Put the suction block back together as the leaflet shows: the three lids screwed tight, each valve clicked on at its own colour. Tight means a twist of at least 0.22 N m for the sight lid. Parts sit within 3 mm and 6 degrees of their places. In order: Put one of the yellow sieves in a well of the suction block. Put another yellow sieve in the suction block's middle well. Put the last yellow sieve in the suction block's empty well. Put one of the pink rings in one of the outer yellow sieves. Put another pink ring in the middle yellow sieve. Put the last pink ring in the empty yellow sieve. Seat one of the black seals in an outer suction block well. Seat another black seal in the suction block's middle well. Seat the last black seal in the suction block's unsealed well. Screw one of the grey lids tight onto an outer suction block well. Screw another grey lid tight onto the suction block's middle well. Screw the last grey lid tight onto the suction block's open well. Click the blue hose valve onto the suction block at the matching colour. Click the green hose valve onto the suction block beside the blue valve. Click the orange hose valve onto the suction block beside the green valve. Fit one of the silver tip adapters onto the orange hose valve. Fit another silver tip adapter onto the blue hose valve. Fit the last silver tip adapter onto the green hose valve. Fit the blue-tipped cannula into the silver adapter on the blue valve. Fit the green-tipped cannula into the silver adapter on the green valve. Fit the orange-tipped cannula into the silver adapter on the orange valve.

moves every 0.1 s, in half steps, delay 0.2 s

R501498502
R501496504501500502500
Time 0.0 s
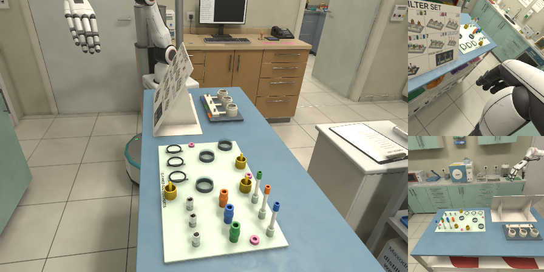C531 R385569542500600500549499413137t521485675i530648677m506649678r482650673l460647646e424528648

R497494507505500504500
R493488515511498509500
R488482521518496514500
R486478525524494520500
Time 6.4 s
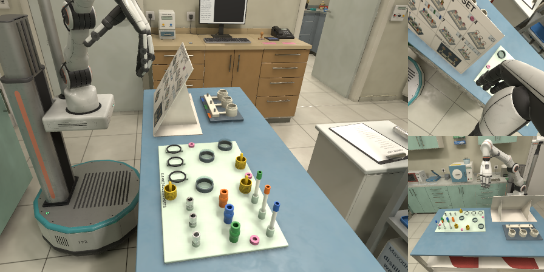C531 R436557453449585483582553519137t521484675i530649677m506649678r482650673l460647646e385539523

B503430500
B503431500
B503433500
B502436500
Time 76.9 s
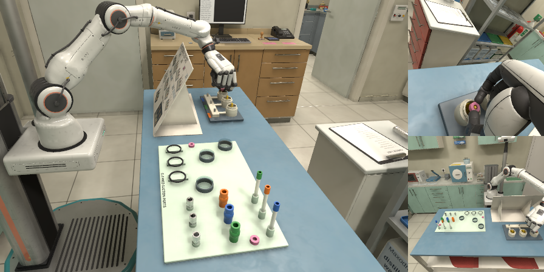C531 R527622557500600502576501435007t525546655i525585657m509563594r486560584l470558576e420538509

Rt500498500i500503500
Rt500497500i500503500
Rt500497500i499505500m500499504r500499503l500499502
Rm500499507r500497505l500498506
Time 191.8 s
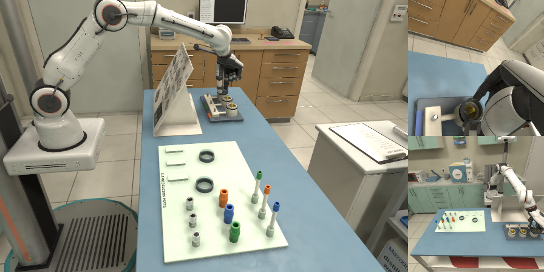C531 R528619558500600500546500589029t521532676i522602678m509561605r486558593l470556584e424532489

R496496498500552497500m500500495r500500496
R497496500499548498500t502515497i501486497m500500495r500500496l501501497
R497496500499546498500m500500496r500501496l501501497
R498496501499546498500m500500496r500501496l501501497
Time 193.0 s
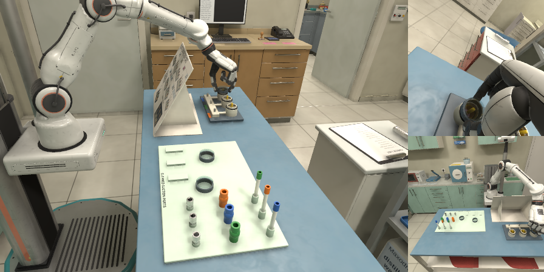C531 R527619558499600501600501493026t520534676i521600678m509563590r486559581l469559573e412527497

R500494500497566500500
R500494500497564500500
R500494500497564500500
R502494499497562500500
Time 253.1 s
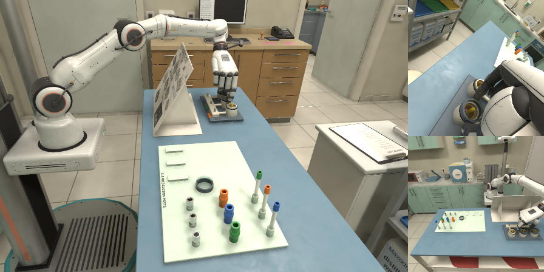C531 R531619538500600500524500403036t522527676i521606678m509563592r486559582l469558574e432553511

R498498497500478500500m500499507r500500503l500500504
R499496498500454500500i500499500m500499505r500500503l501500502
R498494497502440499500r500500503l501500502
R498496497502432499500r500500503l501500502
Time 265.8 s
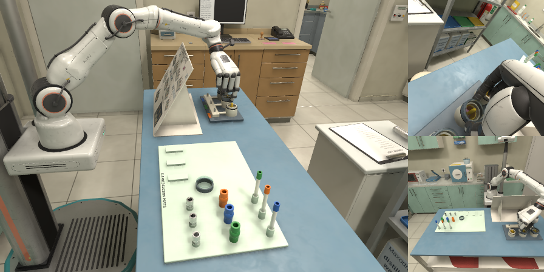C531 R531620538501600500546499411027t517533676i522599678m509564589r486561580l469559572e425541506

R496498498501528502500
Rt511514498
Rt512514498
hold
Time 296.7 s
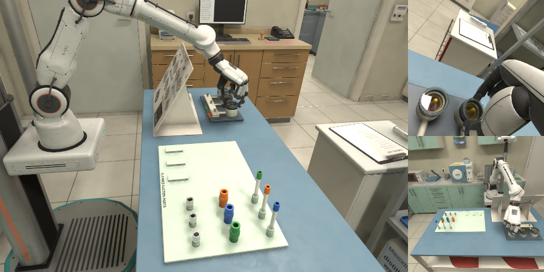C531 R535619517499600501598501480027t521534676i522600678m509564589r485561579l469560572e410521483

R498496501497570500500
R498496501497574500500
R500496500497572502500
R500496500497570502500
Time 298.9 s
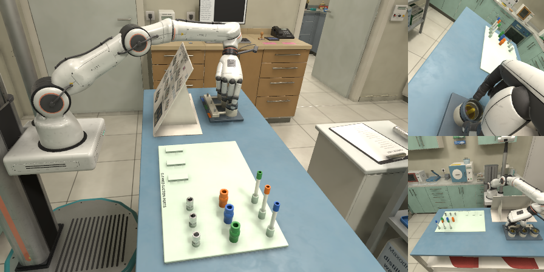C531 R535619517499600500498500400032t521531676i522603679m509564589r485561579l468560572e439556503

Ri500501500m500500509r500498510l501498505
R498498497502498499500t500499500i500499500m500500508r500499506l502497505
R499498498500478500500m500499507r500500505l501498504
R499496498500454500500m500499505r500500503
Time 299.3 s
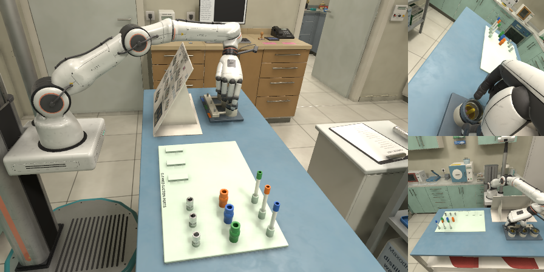C531 R535619517499600500498500400037t521527676i522608678m509563599r486558588l469557579e439556503

R497496500502442499500r500500503l500500502
R496496498502434499500l501501502
R499496498502426499500r500499502
R499494498502422499500
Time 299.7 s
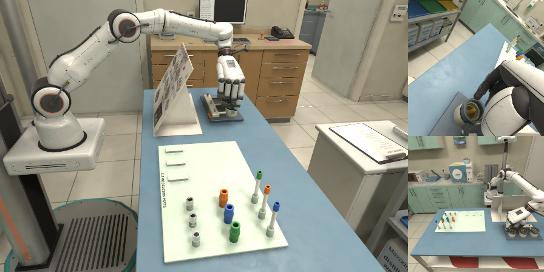C531 R535620517499600500532500405036t521527676i522607678m509562605r486558592l469555583e431543500

R498494497502420499500l500500501
R496496498503422498500
R496496498503422498500
R496496498503428498500
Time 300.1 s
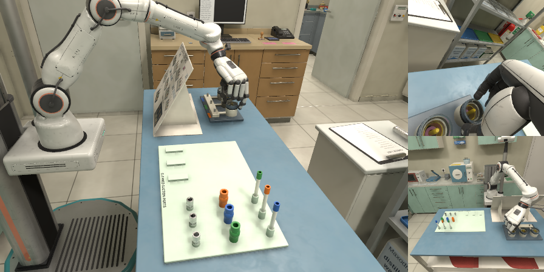C531 R535619517498600499579501439036t521527676i522607678m509562605r486557594l470555584e418529492

R498496497503434498500
R498496497503442498500
R499496496504450499500
R499496496503454500500
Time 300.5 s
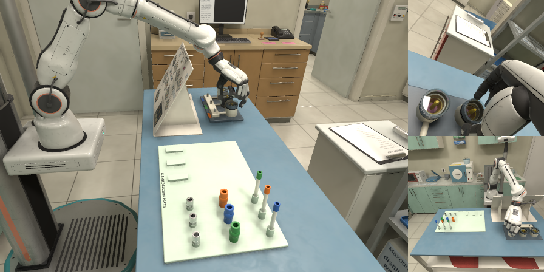C531 R535619517499600499599501487036t521527676i522607678m509562605r486557594l470555585e411522484

R499498496503456500500
R498498497503456500500
R499498496504460499500
R500498497504458499500
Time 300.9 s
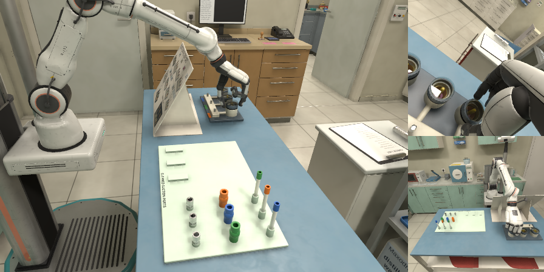C531 R535619517499600499598501521036t521527676i522607678m509562605r486557594l470555585e410521480

R500498497503456500500
R498498497503456500500
R499496498503452500500
R499498498503448500500
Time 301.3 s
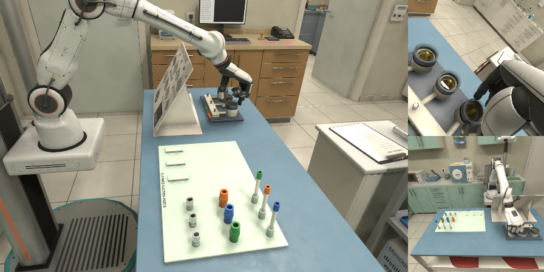C531 R535619517500600499586501551036t521527676i522607678m509562605r486557594l470555585e413522477

R500500497503442500500
R498500497502436503500
R499498498502454503500
R499498498503480500500
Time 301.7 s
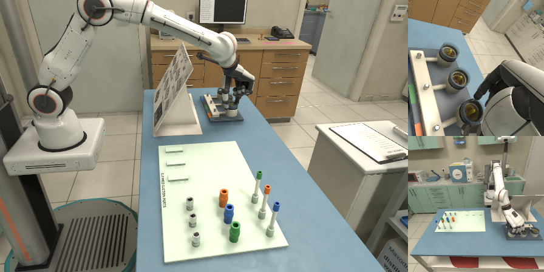C531 R535619517501600499558501582036t521527676i522607678m509562605r486557594l470555585e420526475

hold
hold
Rt500501500i500499500
Rt500505500i500496500
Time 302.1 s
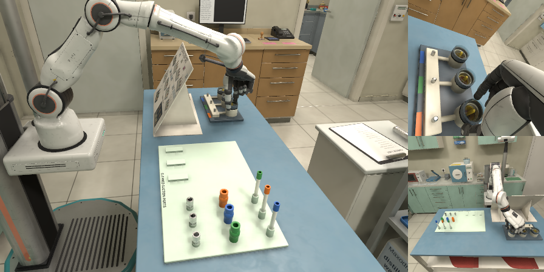C531 R535619517501600500545500589036t521527676i522607678m509562605r486557594l470555585e425530474

hold
Ri500496500
Rt500499500i500496500
hold
Ri499496500
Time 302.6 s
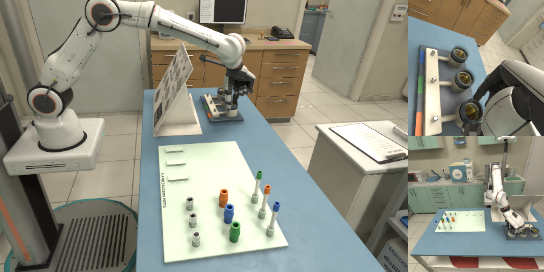C531 R535619517500600500545500589031t521530676i522603678m509562605r486557594l470555585e425530474

Ri499496500
R499498498500502500500t500501500i500499500
R499498498500524500500t500507499i501495499m500500498r500500498l501501498
R499498498500552500500t501512498i502489497m500499495r500500496l501501496
R497496500500564500500t501514498i501487497r500500496
R497496500499560498500t502513498i501487497m500500495r500500496l501501496
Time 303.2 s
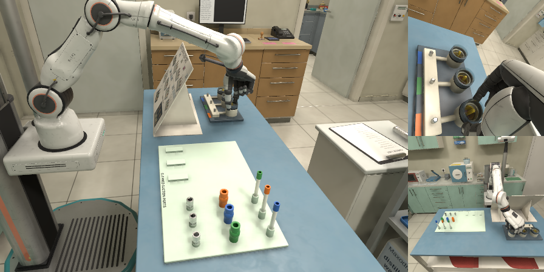C531 R535619517500600500551500586029t521530676i522599678m509562605r486557594l470555584e424529474

R497496500498554497500t502514498i501486497m500500495r500500496l501501496
R496496501498550497500r500500496
R496496501499546498500t502513498m500500496r500501496l500501497
R497496500499542498500m500500496r500501496l500501497
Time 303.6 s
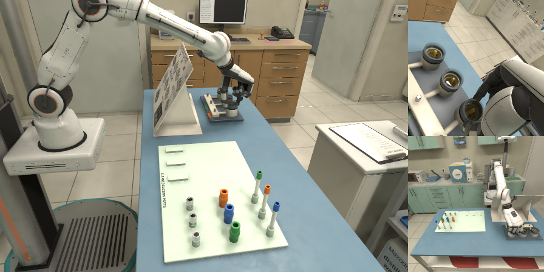C531 R535619517499600500583501556027t521532676i522598677m509561598r486557588l470557579e415523476

R498496501499542498500
R497496502497542500500m500501496r500501496l500501497
R497496502497542500500
R497496502496544498500
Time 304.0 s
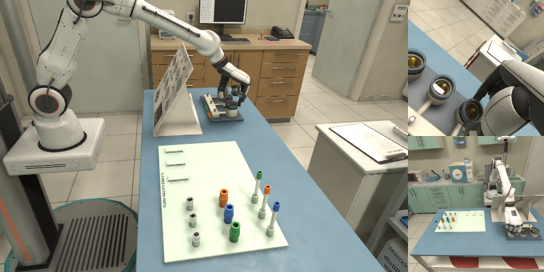C531 R535619517499600501597501526026t520532676i521599677m509561593r486558583l470558575e411521479

R497496502496548498500m500502498r499502498l500501499
R498496501499554498500
R498496501499562498500
R498496501497568500500
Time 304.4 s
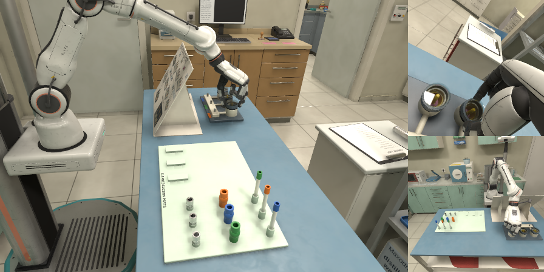C531 R535620517499600500600501492027t520533676i521599678m509563590r486559581l469559573e410521482

R500496503497570500500
R500496503497572500500
R498496501496572501500
R498496501496572501500t504513497r500501499
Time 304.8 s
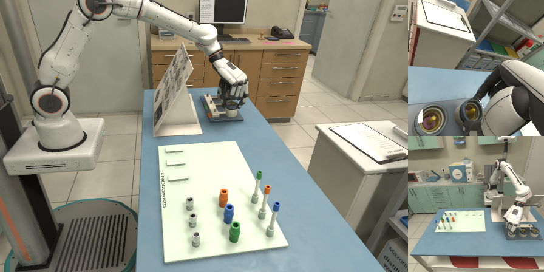C531 R535620517500600501584501446028t520533676i521599678m509564589r486560580l469560572e414525489

R498496501497572500500
R498496501498570501500
R501496502498568501500
R500496500498562501500
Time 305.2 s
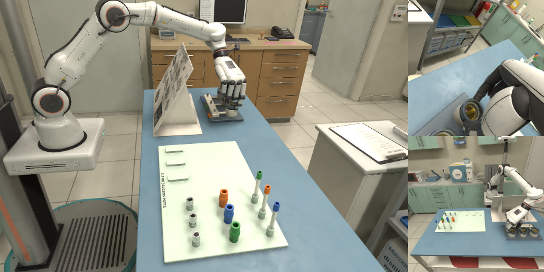C531 R535620516500600500545500410028t520533676i521599678m509564589r486560579l469560572e425536497

R498496501498550501500
R498496501500526500500
R498496501501508502500
hold
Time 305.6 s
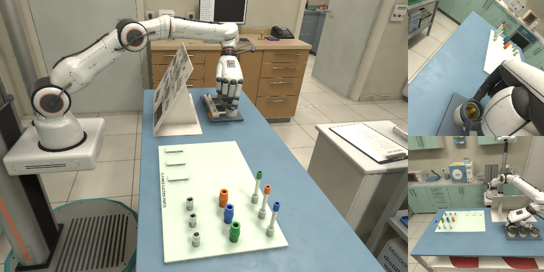C531 R535620517500600500501500400027t520533676i521599678m509564589r486561579l469560572e437553503

hold
Rt502507499i501491498
Rt500501500i500498500
Rt500499500i500501500
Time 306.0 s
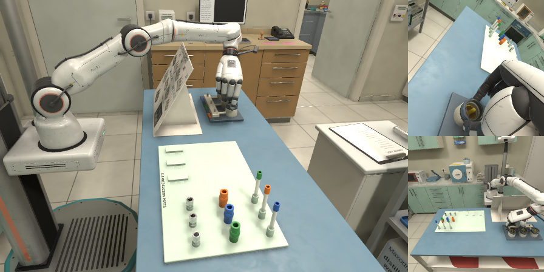C531 R535620517499600500497500400028t521533676i521600678m509564589r486561579l469560572e439556503

Rt500498500i500501500
Rt500498500i500501500
Rt500497500i500501500
Rt500496500i500503500
Rt500497500
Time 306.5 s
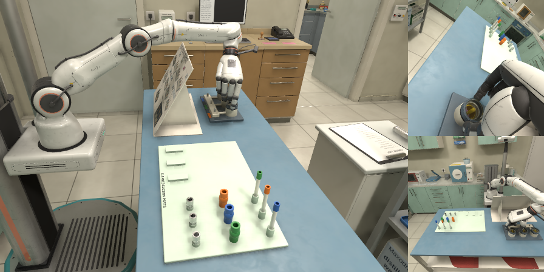C531 R535619517499600500498500400031t520531676i520603678m509564589r486561579l469560572e439556504

hold
Ri501501500m500498507r500500504l501497504
R499498496500492500500t501498501m500499508r500498505l500498504
R499498496500470500500m500499508r500497510l500498506
R498496497500450500500m499500509r500499506
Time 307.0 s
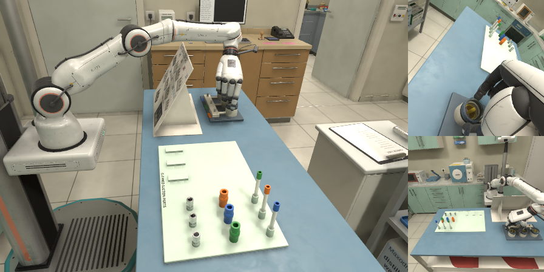C531 R535619517499600500498500400035t520528676i521606678m509563590r486560580l469559573e439556504

R496494498502438499500m499500508r500500505l502497505
R497496500502432499500m500500506r500500503l502498504
R499494498502426499500r500500503l501498504
R498494497503420498500r500500503
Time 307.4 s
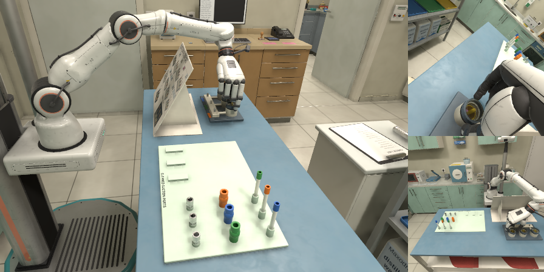C531 R535620517498600499530500405037t521526677i521606678m509562602r486558589l469556579e430542500

R498494497503422498500m500500501r500499502l500500502
R496496498503420498500r500499502l500501502
R498496497503424498500
R496494495503430498500
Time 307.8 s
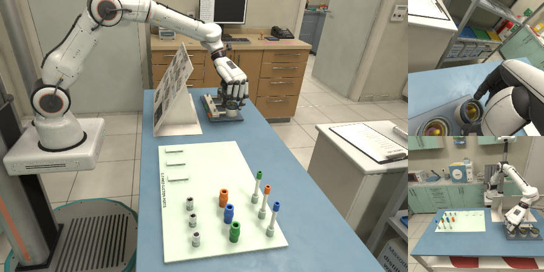C531 R535620517498600499577501436037t521526677i521607678m509562605r486558593l470554584e418528491

R498494497503436498500
R498496497503444498500
R499496496503454498500
R499496496504458499500
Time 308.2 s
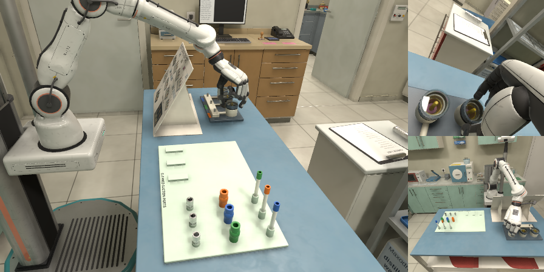C531 R535620517499600499599501485037t521526677i521607678m509562605r486557594l469555585e411522484

R499498496503458500500
R499496496503458500500
R500496497503458500500
R500496497503458500500
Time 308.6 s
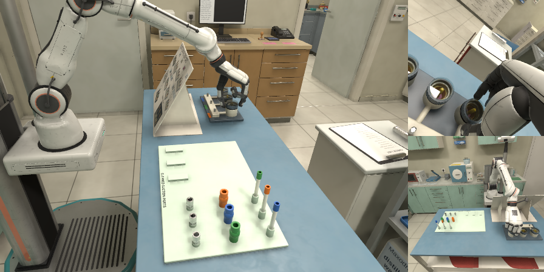C531 R535620517499600499598501518037t521526677i521607678m509562605r486557594l469555585e410521480

R499500498503456500500
R499498496504454499500
R500496497504450499500
R500498497503448500500
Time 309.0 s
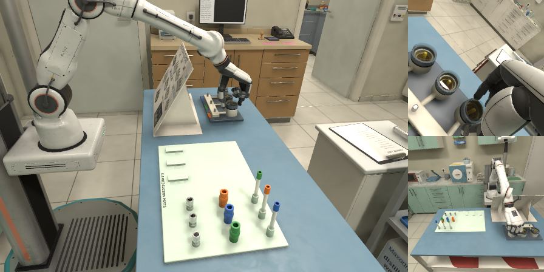C531 R535620517499600498587501548037t521526677i521607678m509562605r486557594l469555585e413522477

R499498498501438502500
R499498498502436503500
R500498497504460502500
R499498498504484502500
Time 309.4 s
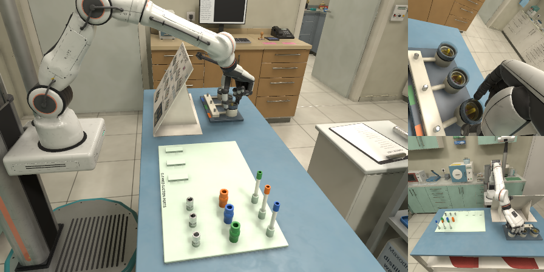C531 R535619517501600499561501580037t521526677i521607678m509562605r486557594l469555585e420526475

hold
R498498497
Rt500504500i500497500
Rt500506500i500495500
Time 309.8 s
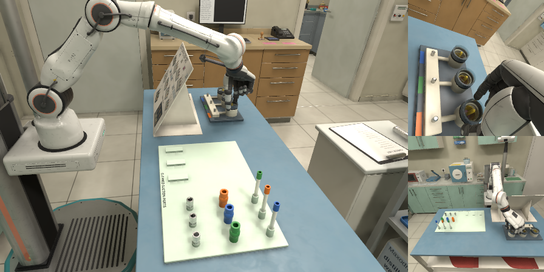C531 R535619517500600500545500589037t521526677i521607678m509562605r486557594l469555585e425530474

Rt500506500i500495500
Rt500505500i500495500
Rt500500499i500495500
Rt500501500i500499500
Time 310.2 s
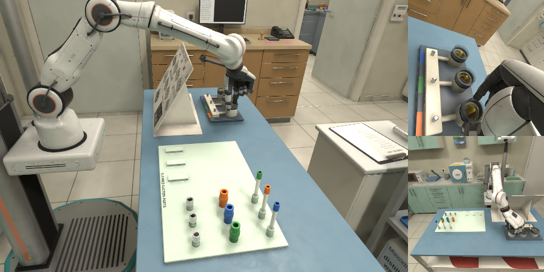C531 R535619517500600500545500589030t521531677i522603678m509562605r486557594l469555585e425530474

Rt500506499i500494499m500500499r500500499l501500499
Rt501513498i501489498m500499495r500500496l501500496
R499498498500504500500t501517497i501485497
R499498498500528500500i502486497m500500495r500500496l501501496
R499498498499552498500t501516497i502485497m500500495r500500496l501501496
R497498500499560498500r500500496
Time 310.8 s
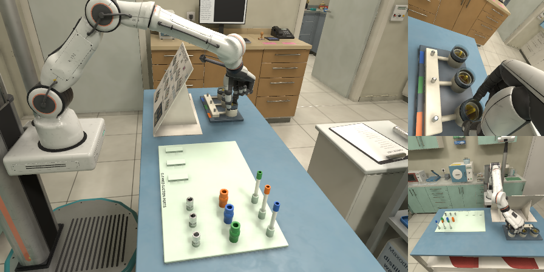C531 R535619517500600500546500589027t521533677i521600678m509561601r486557591l470555582e425530474

R498498501499558498500m500500496r500501496l500501497
R497498500499552498500m500500496r500501496l500501497
R497498500498546497500
R497498500496546498500m500500496r499501496l500501497
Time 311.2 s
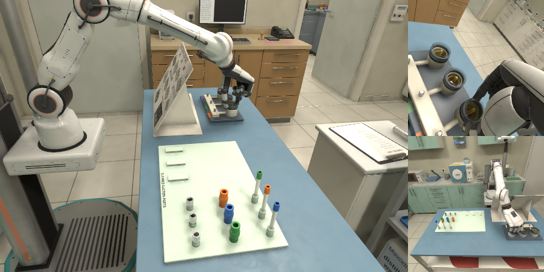C531 R535619517499600501578500563026t521533677i522599678m509562596r486557586l470557578e416524476

R498498501497542500500
R498498501499540498500m500501497r499501497l500501497
R497498500499542498500
R498498501497542500500t503516497m500502498r500502498l500501499
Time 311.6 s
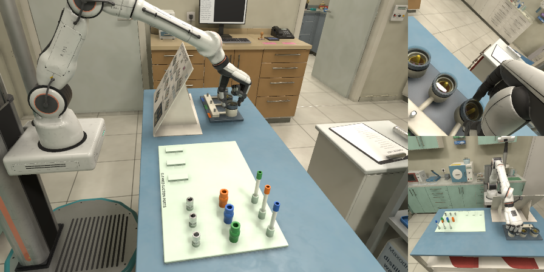C531 R535619517499600501594501533026t520533677i522599678m509562591r486558582l469558574e411521478

R498498501497544500500
R498498501497546500500
R500498500497552500500
R500496500497560500500
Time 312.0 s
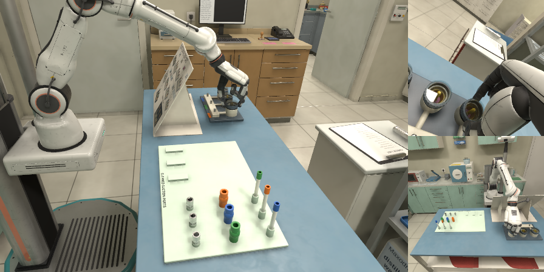C531 R535620517499600501600501501027t520533677i522600678m509564589r486560580l469559572e409521481

R500496500494566499500
R500498500496566501500
R500496500497566500500
R500496500497566500500
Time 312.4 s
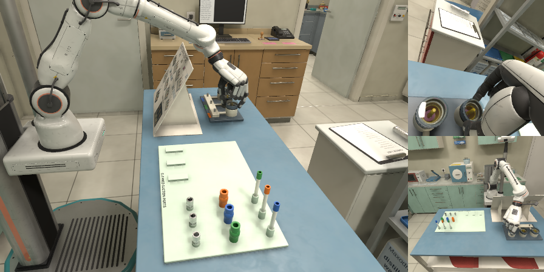C531 R535620517500600501591501459027t521533677i522599678m509564589r486560579l469559572e412523486

R498498501497562500500
R500498500498554501500t504516497r499501500
R499498498497548502500
R499498498497546502500
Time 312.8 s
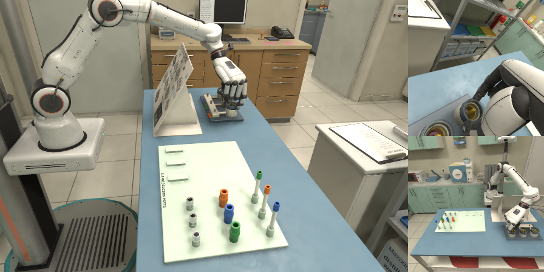C531 R535620517501600501562500421027t520533677i522600678m509564589r486560579l469559572e420531494

R499498498498546501500t506516497
R499498498500548500500
R499498498500548500500
R496498498500548503500t509516497i500485497
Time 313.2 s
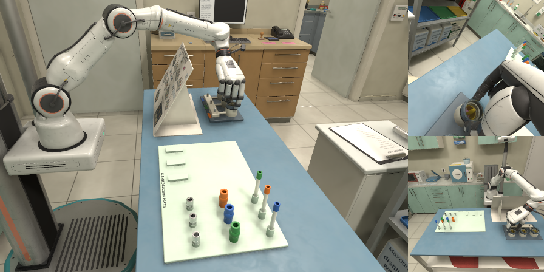C531 R535620517500600500531500405027t518534677i523599678m509564589r485561580l469559573e429541499

R496498498500538503500
hold
hold
Rt511515497i500486496
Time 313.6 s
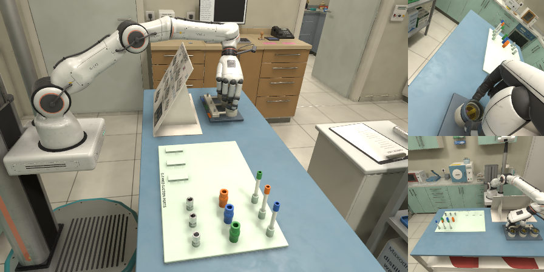C531 R535619517500600500500500400027t517534676i523600678m509564589r485561580l469559573e438554503

Rt505507499i500493499
Rt499500500i500501500
Rt500499500
Rt500498500i500501500
Rt501498500i500501500
